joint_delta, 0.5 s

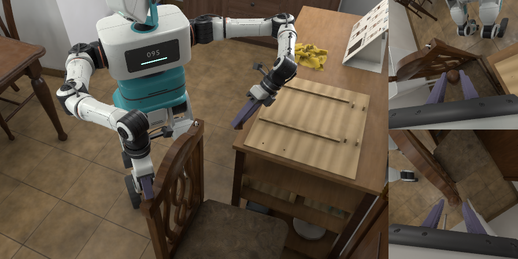R joints 102 14 -82 43 -90 106 -57, 610 -178 1029, 0 0 -100, 100 -6 0, 52. L joints 100 66 -94 100 126 -77 54, 437 212 976, -5 -58 -81, -38 77 -52, 36. Torso joints 313. Base. Camera 1206 -239 1880, -64 24 -73, 37 93 -3

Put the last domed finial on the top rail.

R501500500499500501500500 L514382490417580421706464 B500500500
